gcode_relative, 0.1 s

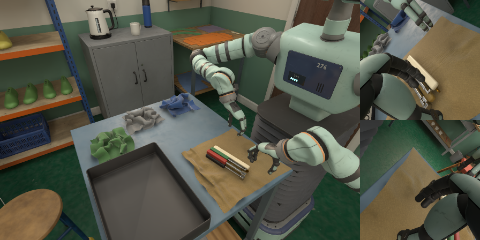R 354 -82 61, 0 0 -100, 4 100 0, 48, tips 13 9 105, 18 70 105, 4 70 105. L 424 108 75, 0 -3 -100, -7 100 -3, 48, tips 13 -9 105, 18 -69 105, 3 -70 105. Base. Camera 863 334 576, -41 -68 -60, -85 52 -1

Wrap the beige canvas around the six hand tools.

T1 G91 G1 X-0.5 Y0.0 Z0.2 A0.0 B0.0 C0.0 S48.2
T2 G91 G1 X-0.5 Y0.0 Z0.2 A0.0 B0.0 C0.0 S48.1
M100 (base) -13.0 0.0 0.1
